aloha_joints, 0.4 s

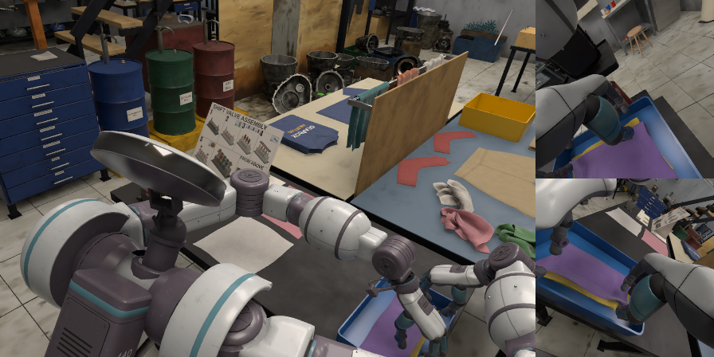R joints 126 83 -93 91 126 -76 -77, 636 -536 71, 1 0 -100, 18 98 1, 35, tips 21 30 153, 30 86 154, 6 85 154. L joints 121 -17 -89 83 87 -54 0, 456 -513 71, -1 0 -100, 18 98 0, 33, tips 22 -31 153, 30 -84 154, 6 -85 155. Torso joints 290. Base. Camera -274 -463 941, 74 40 -53, 50 -86 5
[2.120, -0.293, -1.559, 1.457, 1.511, -0.946, -0.007, 0.28, 0.022, -0.031, 0.153, 0.030, -0.084, 0.154, 0.006, -0.085, 0.155, 2.191, 1.443, -1.618, 1.586, 2.201, -1.332, -1.343, 0.29, 0.021, 0.030, 0.153, 0.030, 0.086, 0.154, 0.006, 0.085, 0.154, 0.290, 0.000, 0.000, 0.000]

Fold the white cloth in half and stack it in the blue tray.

[2.166, -0.254, -1.506, 1.504, 1.547, -0.988, 0.004, 0.27, 0.022, -0.031, 0.153, 0.030, -0.085, 0.154, 0.006, -0.085, 0.154, 2.313, 1.434, -1.664, 1.610, 2.203, -1.376, -1.271, 0.29, 0.021, 0.030, 0.153, 0.030, 0.086, 0.154, 0.006, 0.086, 0.154, 0.291, 0.000, 0.000, 0.000]
